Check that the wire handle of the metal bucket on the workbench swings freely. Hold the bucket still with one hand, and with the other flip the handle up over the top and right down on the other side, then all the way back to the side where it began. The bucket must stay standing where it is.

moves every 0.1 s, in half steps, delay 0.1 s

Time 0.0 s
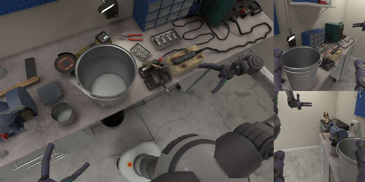C567 R577621317406507465465495594083t500450596i508549597m492549597e653626290 L474613254543507590590504457083t500550596i508451597m492451597e486565226

hold
R500504500 L500504500
R500518500e500518500 L500518500e500518500
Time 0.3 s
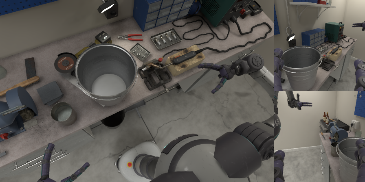C567 R577622317406507465465495594083t500450596i508549597m492549597e653626290 L474614254543507590590504457083t500550596i508451597m492451597e486565225

R500534500e500536500 L500534500e502536501
R500546500e500546500 L500546500e500546500
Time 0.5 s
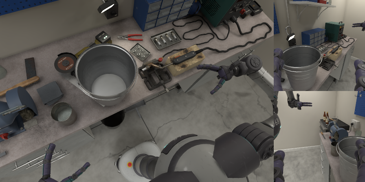C567 R577625317406507466465495594083t500450596i508549597m492549597e653629290 L474618254543507590590503457083t500550596i508451597m492451597e486569226

R500552500e500546500 L500552500e494548498
R500550500e500544500 L500550500e494546498
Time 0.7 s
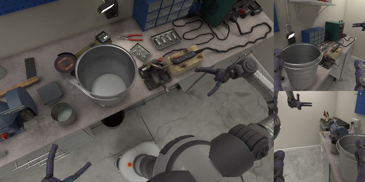C567 R577631317406507465465495594083t500450596i508549597m492549597e653634290 L474624254543507590590503457083t500550596i508451597m492451597e485574225

R500542500e500542500 L501542498e498542499
R500538500e500540500 L501538498e500540500
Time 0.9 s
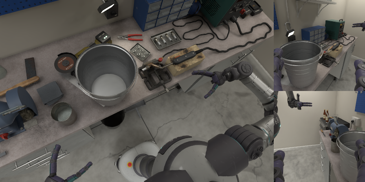C567 R577636317406507465465495594083t500450596i508549597m492549597e653639290 L474628254543507590590503457083t500550596i508451597m492451597e485579225

R500534500e500538500 L500534500e504538501
R500524500e499534502 L500524500e510532502
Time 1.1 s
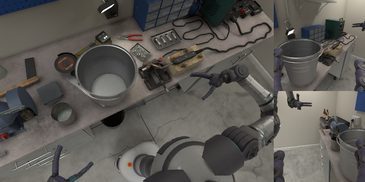C567 R577640317406507466465495594083t500450596i508549597m492549597e653643290 L474632254543507590590503457083t500550596i508451597m492451597e485583225

hold
R501500498 L500500500
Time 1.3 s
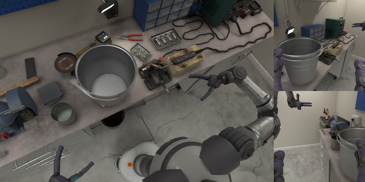C567 R577641318406507465465495594083t500450596i508549597m492549597e653646291 L474634254543507590590503457083t500550596i508451597m492451597e486585225

hold
hold
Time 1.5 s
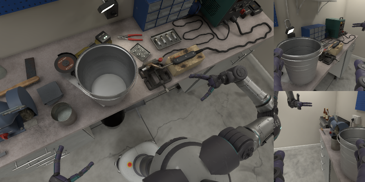C567 R577641317406507465465495594083t500450596i508549597m492549597e653646290 L474633254543507590590504457083t500550596i508451597m492451597e486585225

hold
Lt500501500i500499500m500499500
Lt500506497i500494497m500494497
Lt500514491i500485491m500485491
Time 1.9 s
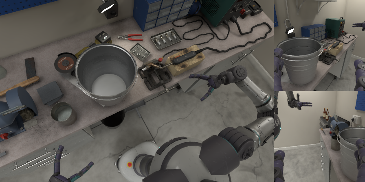C567 R577641317406507465465495594083t500450596i508549597m492549597e653646290 L474633254543507590590504457083t500551596i508450597m492450597e486585225

Lt500519486i500480486m500480486
Lt500518485i500481485m500481485
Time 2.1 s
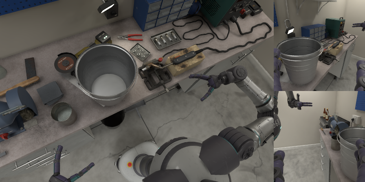C567 R577641317406507465465495594083t500450596i508549597m492549597e653646290 L474633254543507590590504457083t500558592i508443593m492443593e486585225

hold
hold
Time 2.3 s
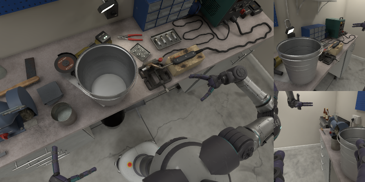C567 R577641317406507465465495594083t500450596i508549597m492549597e653646290 L474633254543507590590504457083t500569582i508430584m492430584e486585225

hold
hold
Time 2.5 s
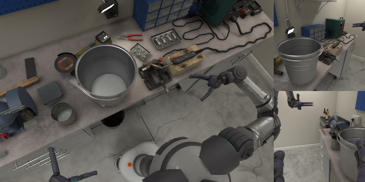C567 R577641317406507465465495594083t500450596i508549597m492549597e653646290 L474633254543507590590504457083t500573579i508427580m492427580e486585225

R483504504510502491500t500503500i500497500m500497500 L510520519500494500500
R467508507520504482500t500506500i500494500m500494500 L520538538500486500500
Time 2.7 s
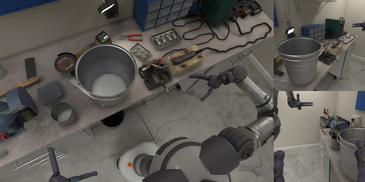C567 R577641317406508466465494594083t500450596i508549597m492549597e653645292 L474634255542507590591504458083t500573579i508427580m492427580e486585226

R458510510521504478500t500509500i500491500m500491500 L525548548498484499500
R453512510521504478500t500510500i500490500m500490500 L525554552498484499500
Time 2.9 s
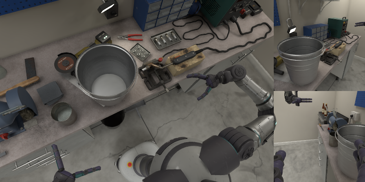C567 R572643318407518468466489593079t500454596i508545597m492545597e652641295 L477639260537507593593503463083t500573579i508427580m492427580e484587228

R451514509522504481500t500510500i500489500m500489500 L527558557500484500500e467530530
R449516511522504481500t500508500i500489500m500489500 L528562560501484498500e461540534
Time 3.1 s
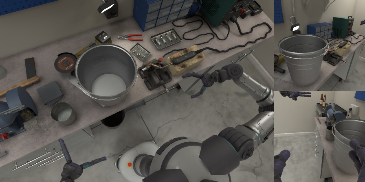C567 R567644320408528471466485593067t500460596i508539597m492539597e650636299 L479645266531507595595503469083t500573579i508427580m492427580e481590231

R446516512521504478500t500506500i500489500m500489500 L528566562498484499500
R446518512521504478500t500505500i500489500m500489500 L527568564498484499500
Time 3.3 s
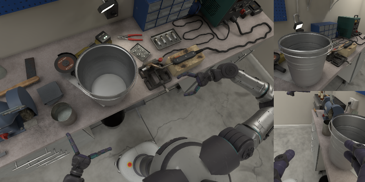C567 R562646321410537475466480592056t500465596i508532597m492532597e646631303 L482652273525507596597502474083t500573579i508427580m492427580e476595234

R446520514523504479500t500506500i500496500m500496500 L528570566498484499500
R444520513523504479500t500507500i500495500m500495500 L528570566500484500500e465582553
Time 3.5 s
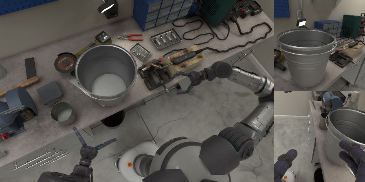C567 R556648322414546480466475590048t500468597i508526597m492526597e641625307 L485660280520507598598502480083t500573579i508427580m492427580e471603238

R444522513523504479500t500508500 L526572568500484500500e477588560
R446524514521504478500t500506499i500491498m500491498 L524572567498484499500e492588561
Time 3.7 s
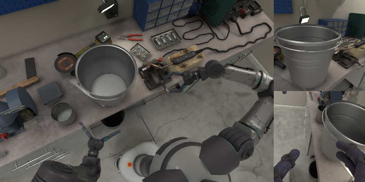C567 R549651324418555486465470589042t500472597i508525597m492525597e635618311 L488667287514507599599502486083t500573579i508427580m492427580e468613245

R446524514520504480500t500497500i500499500m500499500 L523572564499484497500e504586562
R448524512522504481500t500499500 L521572564501484498500
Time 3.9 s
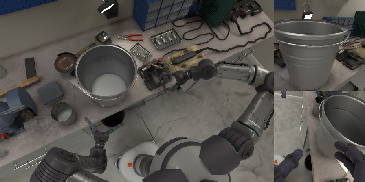C567 R544654326422562491463466587034t500475596i508521596m492521596e626612314 L491675295508508599600502492083t500573579i508427580m492427580e469622252

R453526512523504479500t500503499i500501500m500501500 L517570562500484500500
R455526513523504479500t500503500i500502500m500502500 L514568559498484499500
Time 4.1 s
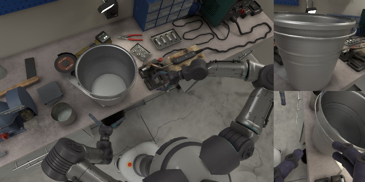C567 R538657327427568498461462584038t500473596i508522597m492522597e617605315 L493683302502508600600501498083t500573579i508427580m492427580e471631257

R457528511523504479500i500501500m500501500 L510566553498484499500
R462528511521504478500 L507562550500484500500
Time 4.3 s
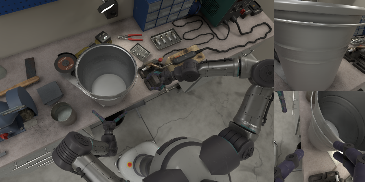C567 R533660329433574505459458581035t500476596i508522597m492522597e606600313 L494691308496508600600501504083t500573579i508427580m492427580e474638261

R466526511521506478500 L504556546501484498500
R471526508523504479500 L501552541499484497500
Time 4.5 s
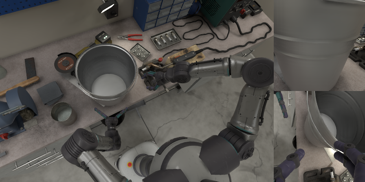C567 R529663330439579512457455578036t500476596i508523597m492523597e595595310 L494698313490508599599501510083t500573579i508427580m492427580e478645264

R476524508523504479500 L500546534498484499500
R483520506520504480500 L498538527498486499500
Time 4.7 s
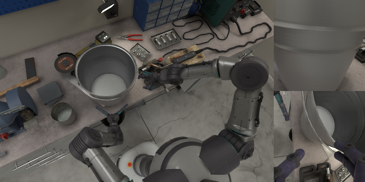C567 R526666331446582520454452575036t500476596i508523597m492523597e585593305 L494703318484508598599500516083t500573579i508427580m492427580e481650265

R490512503513502488500 L499522515500492500500
L500506504500496500500
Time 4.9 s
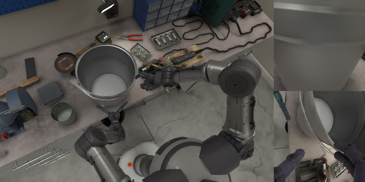C567 R525668332452584526452450572036t500476596i508523597m492523597e579592302 L494707320479509597598500521083t500573579i508427580m492427580e483653266

hold
hold
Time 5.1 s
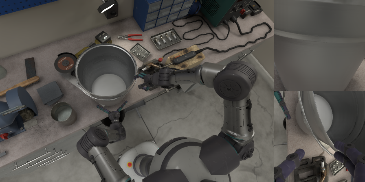C567 R524668332453584527452450572036t500476596i508523597m492523597e578592301 L494707321478509597597500522083t500573579i508427580m492427580e483653266

R486520508 L497500514
R471540515 L493500525
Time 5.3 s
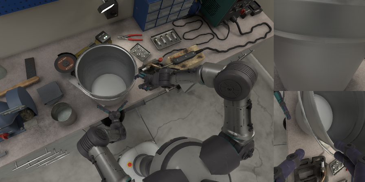C567 R524669332452584527452449572036t500476596i508523597m492523597e577593302 L494707321478509597597500522083t500573579i508427580m492427580e483653266

R468540516 L492500527500502500500
R473532513 L493500523
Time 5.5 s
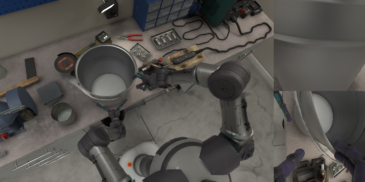C567 R521673334452584527452449572038t500476596i508523597m492527597e573597304 L493707324478509597598500522083t500573579i508427580m492427580e484653267

R476520512 L495498518
R482508508 L499498508499500502500
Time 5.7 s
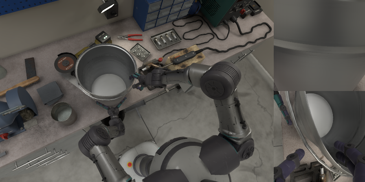C567 R518676336453584527452450572037t500476596i508523597m492524597e571600305 L492707327479509597598500521083t500573579i508427580m492427580e484653267

R490502505 L499498502
hold
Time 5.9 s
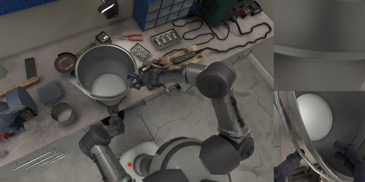C567 R516677336453584527452450572036t500476596i508523597m492524597e571602306 L492707327479509597598500521083t500573579i508427580m492427580e484653267

hold
R501500498 L500500500
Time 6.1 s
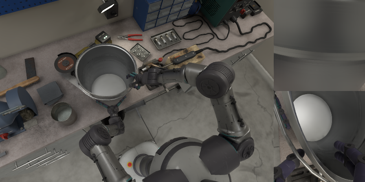C567 R516677336453584527452450572036t500476596i508523597m492524597e571602306 L492707327479509597598501521083t500573579i508427580m492427580e484653267

hold
Lt500498502i500502502m500502502
hold
Lt500498502i500502502m500502502
Lt500498502i500502502m500502502
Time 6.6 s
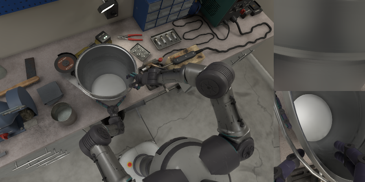C567 R516677336453584527452450572036t500476596i508523597m492524597e570602306 L492707327478509597598500522083t500570581i508429581m492430583e484653267

Li500501501m500502502
hold
Lt500499501m500502502
hold
Lt500498502
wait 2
R504488501490510509500 Lt500498502
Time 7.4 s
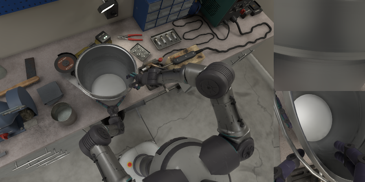C567 R516677336453584527452450572036t500476596i508523597m492524597e570602306 L492707327478509597598500522083t500569583i508428581m492430583e484653267

R506478502480520518500 Lm500502502
R509472504478522519500
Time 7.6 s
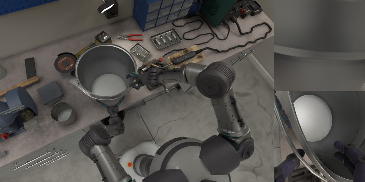C567 R516675336450583525458451577037t500476596i508523597m492524597e574601308 L492707327479509597598500521083t500569583i508428581m492430583e484653267

R511468506480522520500
R513466511477522521500
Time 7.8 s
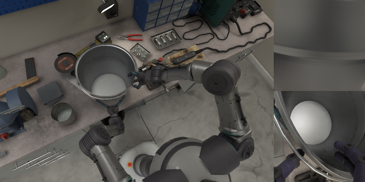C567 R517672337446581523468455583037t500475596i508523597m492524597e579600309 L492707327479509597598500521083t500569583i508428581m492430583e484653267

R510464512477522521500t500501499
R495462509478522519500
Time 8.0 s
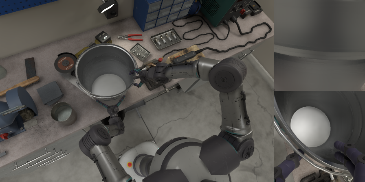C567 R518669338441578521479461589037t500475596i508523597m492524597e584600312 L492707327479509597598500521083t500569583i508428581m492430583e484653267

R478460502478520519500
R476458508475520520500
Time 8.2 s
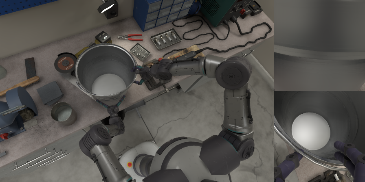C567 R517664339437576519489467594036t500476596i508523597m492524597e586600313 L492707327479509597598501521083t500569583i508428581m492430583e484653267

R485460518475522520500t500501500
R492462527478522519500
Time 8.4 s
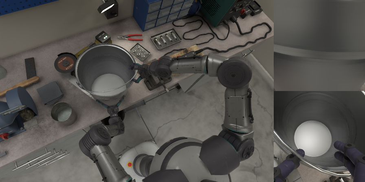C567 R514660340433572517499476597036t500476596i508523597m492524597e588602314 L492707327479509597598500521083t500569583i508429581m492431584e484653267

R492466531478522519500
R492472538476522519500
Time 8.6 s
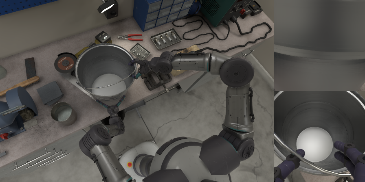C567 R514656343429569517508484598036t500476596i508523597m492524597e590603315 L492707327479509597598500521083t500569583i508429581m492431584e484653267

R491474541476520519500
R488480543478520519500
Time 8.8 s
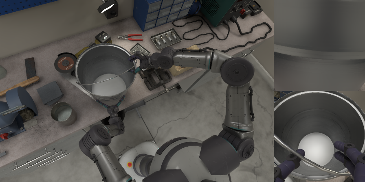C567 R512653347426565517517494598036t500476596i508523597m492524597e591606317 L492707327479509597598500521083t500569583i508429581m492431584e484653267

R486488542478522519500
R484496541476522519500
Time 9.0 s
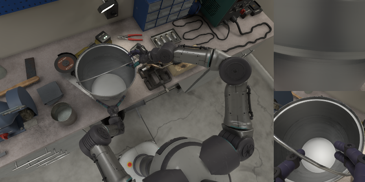C567 R511651352423561517525504597036t500476596i508523597m492524597e591610319 L492707327479509597598500521083t500569583i508429581m492431584e484653267

R482502542476520519500t500500501
R482508540478520519500
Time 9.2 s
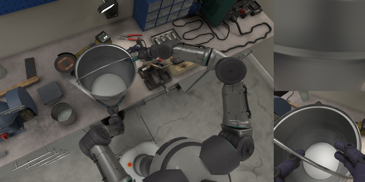C567 R509650356420557518532515594036t500476596i508523597m492524597e589614321 L492707327479509597598500521083t500569583i508429581m492431584e484653267

R486512537478520517500
R486516536478520517500
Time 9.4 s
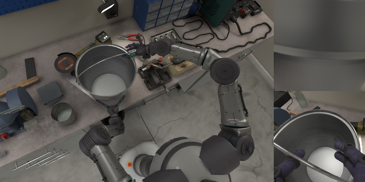C567 R507652361418553519537525589036t500476596i508523597m492524597e587618322 L492707327479509597598500521083t500569583i508429581m492431584e484653267

R488522532477520517500
R491526529477520517500
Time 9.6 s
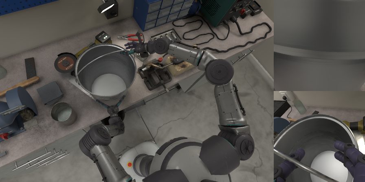C567 R506654365416550521542535584036t500476597i508523597m492524597e585623322 L492707327479509597598500521083t500569583i508429581m492431584e484653267

R496526528478520517500
R504528529478520517500
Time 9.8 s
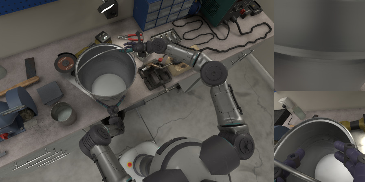C567 R505656368414546523545545577036t500476597i508523597m492524597e583627323 L492707327479509597598500521083t500569583i508429581m492431584e484653267

R512530530477520517500
R516532530477522517500
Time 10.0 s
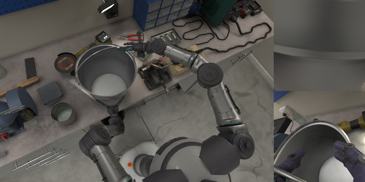C567 R506660371413543526548554569036t500476597i508523597m492524597e583631323 L492707327479509597598500521083t500569583i508429581m492431584e484653267

R516532525477522517500
R508530518477522517500
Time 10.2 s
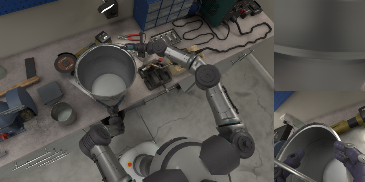C567 R507663374413540530549563560036t500476597i508523597m492524597e583635323 L492707327479509597598500521083t500569583i508429581m492431584e484653267

R500528511475522516500
R495528507475522516500
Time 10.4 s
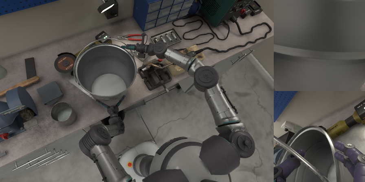C567 R508666376413537533549571549036t500476597i508523597m492524597e583638323 L492707327479509597598500521083t500569583i508429581m492431584e484653267

R497528503477522517500
R499524502477522517500
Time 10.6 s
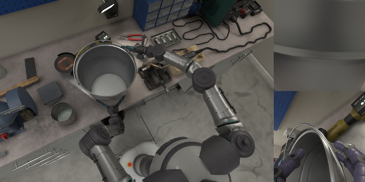C567 R507669377414535537548579538037t500476597i508523597m492525597e583641323 L492707327479509597598500521083t500569583i508429581m492431584e484653267

R500522500477520515500
R500514500486512510500m500497500
